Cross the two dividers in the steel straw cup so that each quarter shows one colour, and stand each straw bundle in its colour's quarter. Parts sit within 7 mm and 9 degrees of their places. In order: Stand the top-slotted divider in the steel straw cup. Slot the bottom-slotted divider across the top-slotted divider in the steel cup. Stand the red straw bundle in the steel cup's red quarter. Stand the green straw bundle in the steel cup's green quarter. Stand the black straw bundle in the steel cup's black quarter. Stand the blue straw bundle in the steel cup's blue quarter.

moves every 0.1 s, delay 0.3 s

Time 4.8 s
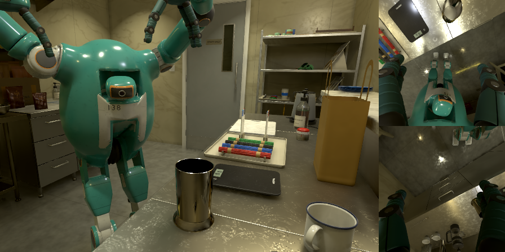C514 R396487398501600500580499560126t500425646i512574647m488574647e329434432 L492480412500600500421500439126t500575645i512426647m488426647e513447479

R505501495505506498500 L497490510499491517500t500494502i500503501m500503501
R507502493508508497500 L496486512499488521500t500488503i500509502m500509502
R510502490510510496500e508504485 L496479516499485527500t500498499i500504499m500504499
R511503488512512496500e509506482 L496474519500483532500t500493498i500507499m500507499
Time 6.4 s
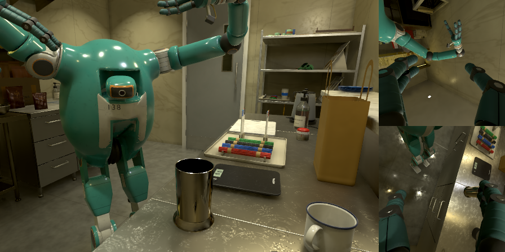C514 R411492384535582545593464493126t500425646i512574647m488574647e342439415 L486451430409518462537489408083t500550646i512450647m488450647e547468519

R510504489513513495500 L513501492515477528500t500493500i500504500m500504500
R509504489513513495500 L519499493514475526500t500490500i500505500m500505500
R510504489513513496500 L527498495514474525500i500505500m500505500
R510504489512514496500 L535499498514474525500
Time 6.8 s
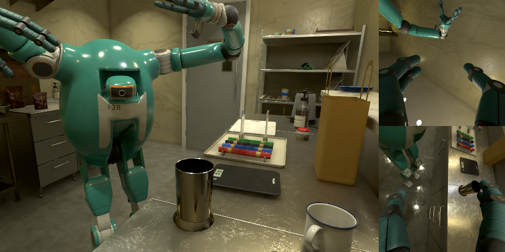C514 R416493379550570551586462467126t500425646i512574647m488574647e345443411 L488453426424494436560531426075t500547646i512455647m488455647e550475532

R511504489512514496500 L541500503514473525500t500495500i500505500m500505500
R510505489513513495500 L545501508514472524500i500505500m500505500
R510505489513513495500 L548503515513471523500t500495500i500505500m500505500
R510504490513514495500 L549506521513471523500t500494500i500505500m500505500
